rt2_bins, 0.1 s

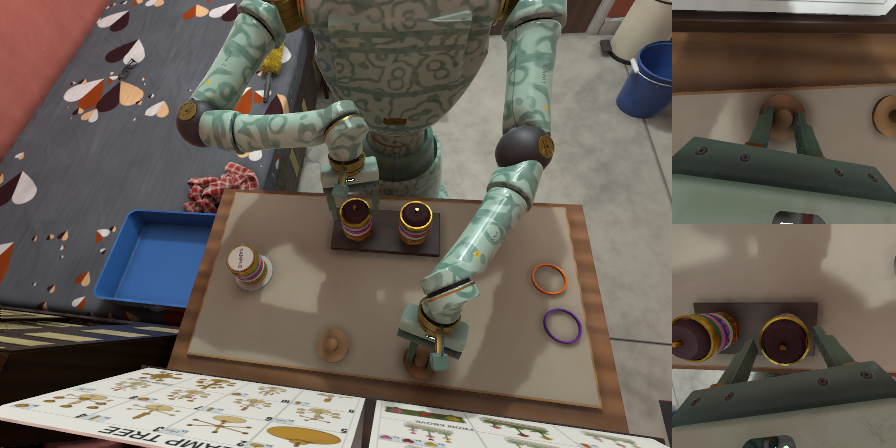R 447 -70 109, 25 6 -97, 22 -97 0, 79. L 728 83 34, 41 -12 -90, -26 -96 1, 29. Base. Camera 829 23 785, -45 -17 -88, -13 98 -12

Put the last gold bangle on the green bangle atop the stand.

0 128 128 128 128 128 128 61 128 128 128 128 128 128 236 128 128 128
